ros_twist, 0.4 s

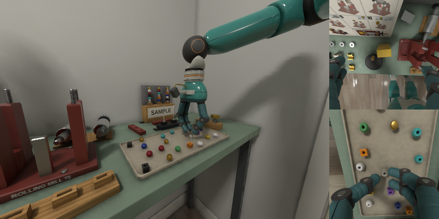R 401 -315 820, 0 0 -100, 100 2 0, 13, tips 0 -16 146, 12 14 146, -12 14 146. L 509 225 1079, 0 0 -100, 0 -100 0, 126, tips 0 75 145, 12 -74 147, -12 -74 147. Base. Head -34 10. Camera 170 -52 945, 81 -55 -18, -56 -83 0

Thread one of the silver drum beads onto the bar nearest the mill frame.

right_twist: {linear: {x: -0.004, y: -0.003, z: -0.043}, angular: {x: 0.00, y: 0.00, z: 0.00}}
right_gripper: {position: 0.013}
right_thumb: {thumb_x: 0.000, thumb_y: 0.000, thumb_z: 0.000}
right_index: {index_x: 0.000, index_y: 0.000, index_z: 0.000}
right_middle: {middle_x: 0.000, middle_y: 0.000, middle_z: 0.000}
left_twist: {linear: {x: 0.000, y: 0.000, z: 0.000}, angular: {x: 0.00, y: 0.00, z: 0.00}}
left_gripper: {position: 0.126}
left_thumb: {thumb_x: 0.000, thumb_y: 0.000, thumb_z: 0.000}
left_index: {index_x: 0.000, index_y: 0.000, index_z: 0.000}
left_middle: {middle_x: 0.000, middle_y: 0.000, middle_z: 0.000}
cmd_vel: {linear: {x: 0.000, y: 0.000}, angular: {z: 0.000}}
head: {pan: 0.00, tilt: 0.00}
